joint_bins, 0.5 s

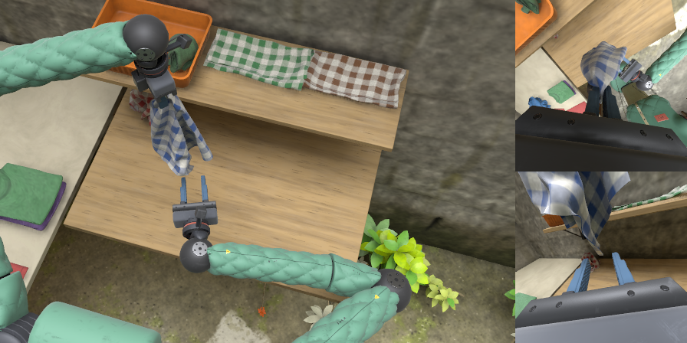R joints 64 35 -80 142 -14 -82 76, 613 36 296, 93 37 -4, 37 -93 0, 40. L joints 125 36 -88 102 123 -105 25, 649 95 603, 0 -1 -100, -70 -71 1, 8. Torso joints 653. Base. Camera -19 -317 1705, 45 12 -89, 28 -96 1

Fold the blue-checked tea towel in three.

132 120 129 109 131 140 132 105 128 128 128 129 128 128 128 15 129 128 128 128
